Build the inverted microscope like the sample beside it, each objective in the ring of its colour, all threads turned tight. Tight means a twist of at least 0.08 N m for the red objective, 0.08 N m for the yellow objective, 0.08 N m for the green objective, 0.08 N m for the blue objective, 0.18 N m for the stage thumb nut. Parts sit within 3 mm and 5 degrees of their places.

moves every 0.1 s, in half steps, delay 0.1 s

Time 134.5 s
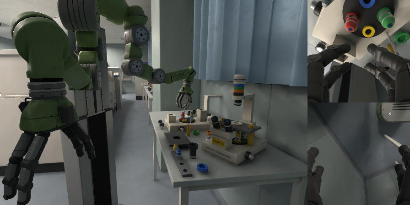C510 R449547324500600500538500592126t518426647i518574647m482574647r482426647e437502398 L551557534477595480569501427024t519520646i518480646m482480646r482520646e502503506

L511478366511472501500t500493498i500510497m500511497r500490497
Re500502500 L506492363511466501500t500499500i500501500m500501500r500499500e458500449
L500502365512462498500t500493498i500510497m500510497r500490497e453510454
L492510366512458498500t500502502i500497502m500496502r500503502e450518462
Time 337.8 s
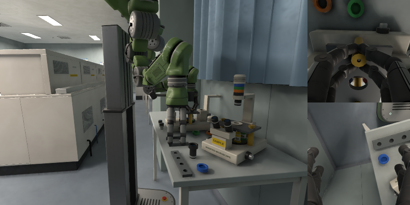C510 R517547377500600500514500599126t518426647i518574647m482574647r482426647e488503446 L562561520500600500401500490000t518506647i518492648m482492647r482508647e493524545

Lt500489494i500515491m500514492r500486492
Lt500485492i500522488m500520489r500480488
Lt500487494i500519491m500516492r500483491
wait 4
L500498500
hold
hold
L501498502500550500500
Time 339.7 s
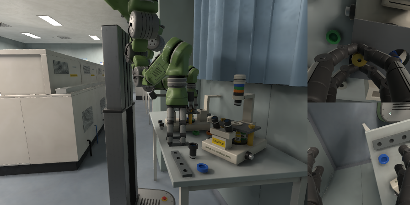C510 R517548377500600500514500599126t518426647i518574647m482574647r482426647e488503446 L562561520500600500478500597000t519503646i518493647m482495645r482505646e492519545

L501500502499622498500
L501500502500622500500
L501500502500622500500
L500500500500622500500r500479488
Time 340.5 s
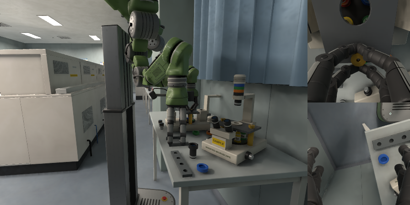C510 R517547377500600500514500599126t518426647i518574647m482574647r482426647e488503446 L562561520500600500600500502000t519501646i518495646m482497645r482504645e490512546

L498500501500622500500
L499500503499622498500
L499500503499622498500e496494501
L499500503500622500500r500477487
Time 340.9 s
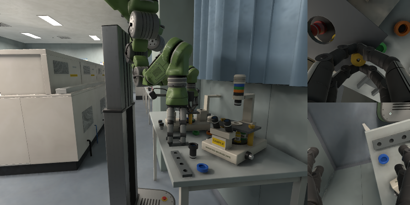C510 R517547377500600500514500599126t518426647i518574647m482574647r482426647e488503446 L562561520500600500565500424000t519501646i518494647m482497645r482505646e490508546

Re500498500 L499500503500622500500i500526485e500504500
L499500503500622500500t499485491
L501500502499614498500
L500500500500574500500
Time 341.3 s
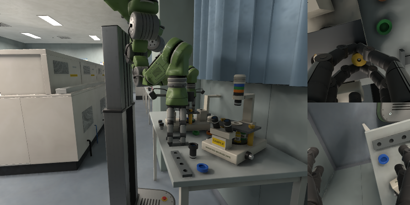C510 R517548377500600500514500599126t518426647i518574647m482574647r482426647e487503446 L562561520500600500472500404000t519502646i518492647m482496645r482506646e490508546

hold
Lt499487493i500524487m500517491r500479489
Lt499490495i500520490m500514493r500483491
L498498501
L500488500t499495497i500514493m500509496r500488494
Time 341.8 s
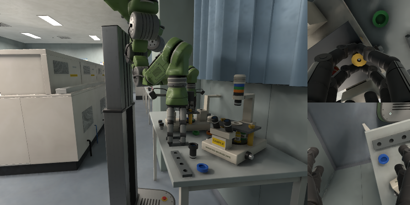C510 R517547377500600500514500599126t518426647i518574647m482574647r482426647e488503446 L562561520500600500451500413000t519502646i518492647m482496645r482506646e490507546

L500480500500492500500t499505499i500503497m500498499r500499498
L500484500500452500500t499511500i500495499m500491501r500507500
L500492500500408500500i500493500m500491501r500507500
L500498500500384500500
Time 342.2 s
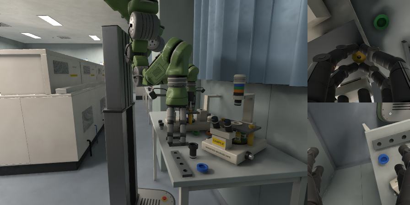C510 R517547377500600500514500599126t518426647i518574647m482574647r482426647e488503446 L562559520500600500464500407000t518508645i518492646m482493645r482508646e490506546

L498500501500378500500
L498500501500378500500
L501500502500378500500
L501500502500378500500
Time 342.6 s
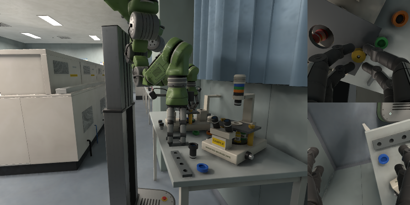C510 R517547377500600500514500599126t518426647i518574647m482574647r482426647e487503446 L562559520500600500557500418012t518514646i518486647m482486647r482514646e490511546

L498500501500378500500
L498500501500380500500
L500500500500380500500
L500500500501378502500
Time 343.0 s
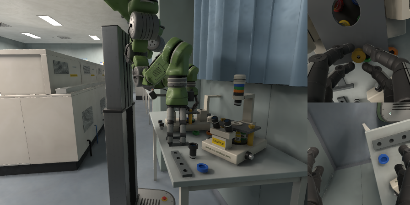C510 R517547377500600500514500599126t518426647i518574647m482574647r482426647e488503446 L562559520500600500598500481012t518514646i518486647m482486647r482514646e491515546

L500500500499378503500
L498500501500378500500e504508499
L499500503500378500500
L498500501500378500500e500500500
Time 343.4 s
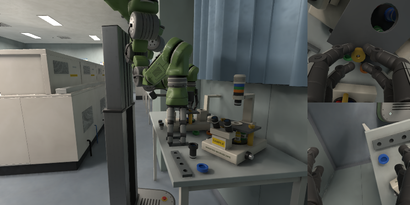C510 R517547377500600500514500599126t518426647i518574647m482574647r482426647e487503446 L562559520500600500569500572012t518514646i518486647m482486647r482514646e492519545

L498500501500378500500
L498498501500380500500e500500500
L501500502498380501500e500498500
L501500502498378501500e500496500
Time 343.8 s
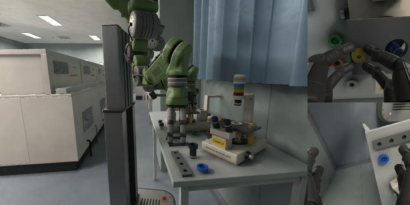C510 R517547377500600500514500599126t518426647i518574647m482574647r482426647e487502446 L562559520500600500488500599012t518514646i518486647m482486647r482514646e492520545

L498500501500378500500
L498500501500378500500
L500498500500378500500
L501498502500378500500
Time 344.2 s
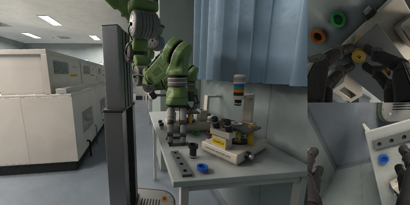C510 R517547377500600500514500599126t518426647i518574647m482574647r482426647e487502446 L562559520500600500415500553012t518514646i518486647m482486647r482514646e493521545

L498500501500378500500
L498500501498378501500
L500500500498388501500
L501500502500428500500
